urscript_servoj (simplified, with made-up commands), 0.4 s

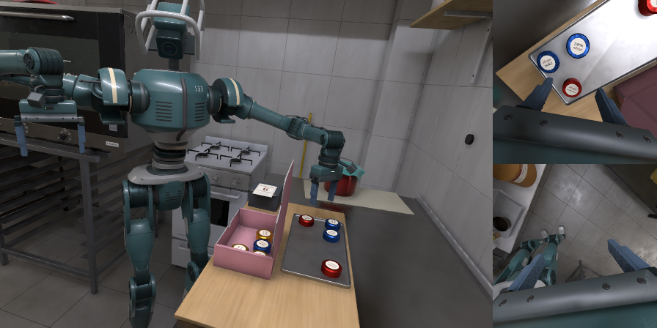R joints 49 108 -32 135 -69 94 -146, 256 -377 297, 0 0 -100, 0 -100 0, 110. L joints 53 61 -51 91 73 -93 23, 482 385 137, 5 -2 -100, -1 -100 2, 75. Torso joints 494. Base. Camera 1094 -344 529, -80 52 -31, 52 85 10
right: servoj([0.8521, 1.8831, -0.5671, 2.3543, -1.2088, 1.6392, -2.5523])
right: rq_move(0)
left: servoj([0.9281, 1.0580, -0.8901, 1.5916, 1.2717, -1.6222, 0.4038])
left: rq_move(81)
set_torso([0.494])
set_base([0.000, 0.000, 0.0000])

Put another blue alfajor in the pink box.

left: servoj([0.9943, 0.8647, -0.9352, 1.2673, 1.1675, -1.5756, 0.2552])
set_base([0.000, 0.000, -0.0002])
